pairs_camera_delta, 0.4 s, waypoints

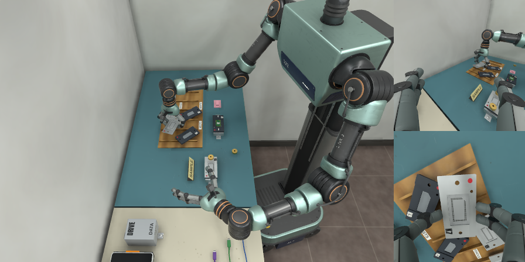R -120 -31 1419, 4 66 75, -92 -27 29, 54, tips 0 -36 135, 12 35 136, -12 35 136. L -15 177 1006, -61 -44 66, 78 -49 39, 126, tips 0 75 145, 12 -74 147, -12 -74 147. Base. Camera 1095, -4 -66 -75

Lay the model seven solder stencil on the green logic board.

R: position x=+159 y=-31 z=+4 rotation rx=-0.6 ry=-10.5 rz=-12.4 grip=-3 thumb thumb_x=+0 thumb_y=+2 thumb_z=-1 index index_x=+0 index_y=-2 index_z=+0 middle middle_x=+0 middle_y=-2 middle_z=+0 | L: position x=+1 y=+0 z=+0 rotation rx=-0.1 ry=-0.1 rz=+0.0 | base forward=+0 left=+0 turn_left=+0.0
